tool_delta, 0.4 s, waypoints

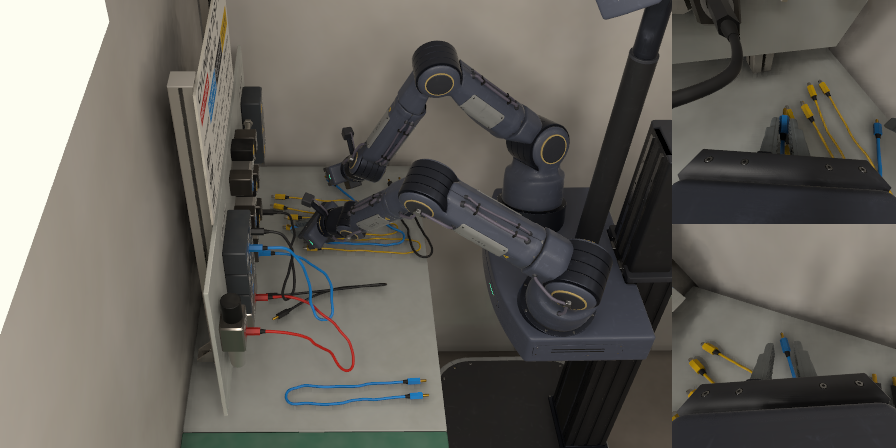R 5 1409 1596, -33 69 65, 89 0 45, 27. L -85 1428 1415, -59 63 51, 51 -20 84, 13. Base. Camera 1466, 0 71 71, 100 0 0

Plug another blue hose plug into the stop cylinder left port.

R485501543501500499500 L500500500500500500487 B500500500
